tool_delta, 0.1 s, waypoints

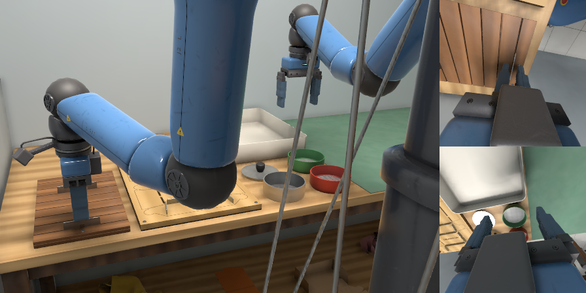R 223 294 1155, 0 100 0, 95 0 33, 94. L -269 409 726, 0 100 0, 35 0 -94, 18. Base. Camera 446, 0 35 94, 100 -1 0

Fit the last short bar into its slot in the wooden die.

R500499500502500500500 L500500503500500499500 B500499500
